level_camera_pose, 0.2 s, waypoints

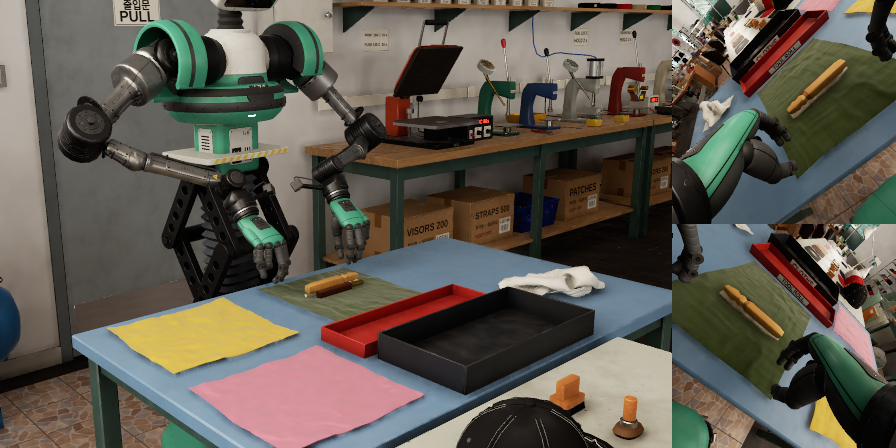R -150 513 1656, 0 100 1, 75 0 -66, 30, tips 15 24 124, 24 69 125, 6 69 126, -10 40 66, -21 39 59. L 19 512 1800, -1 100 -1, -55 0 84, 30, tips 15 -24 125, 24 -69 126, 6 -70 125, -10 -40 66, -21 -39 59. Base. Camera 555, 0 23 97, 100 1 0
R462628664500600501575500434030t500500500i500500500m500500500r500500500l500500500 L505628700499600499445500584030t500500500i500500500m500500500r500500500l500500500 B500500500

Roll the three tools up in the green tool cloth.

R462629664501600501575500434030m500500499 L505629700499600499445500584031l499500500
